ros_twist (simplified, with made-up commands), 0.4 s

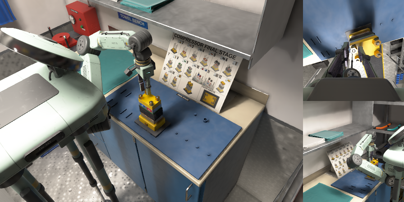R 461 -98 214, 0 1 -100, -32 -95 -1, 26. Base. Camera -50 -705 912, 47 54 -70, 69 -72 -9

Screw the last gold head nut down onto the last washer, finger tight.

twist: {linear: {x: 0.000, y: 0.000, z: 0.000}, angular: {x: -0.01, y: -0.01, z: 1.80}}
gripper: {position: 0.026}
cmd_vel: {linear: {x: 0.000, y: 0.000}, angular: {z: 0.000}}
